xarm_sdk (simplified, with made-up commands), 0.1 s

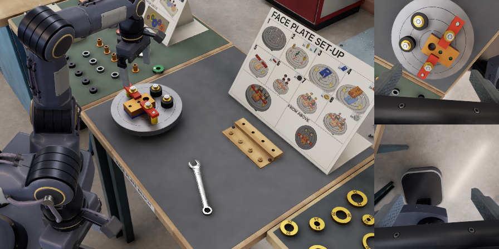R 399 -199 310, 0 0 -100, 0 -100 0, 110. L 201 437 203, 0 1 -100, -11 -99 -1, 110. Base. Camera 728 -518 1046, -25 66 -70, 94 35 -1
right.set_servo_cartesian([398.7, -199.2, 310.0, -180.0, 0.1, -0.1])
right.set_gripper_position(850)
left.set_servo_cartesian([201.1, 436.8, 203.4, -179.6, 0.1, -6.5])
left.set_gripper_position(847)
base.move(0.0, 0.0, 0.0)

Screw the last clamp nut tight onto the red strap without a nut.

right.set_servo_cartesian([398.6, -199.2, 310.0, -180.0, 0.1, -0.1])
left.set_servo_cartesian([194.7, 441.6, 210.7, -180.1, 0.0, 8.2])
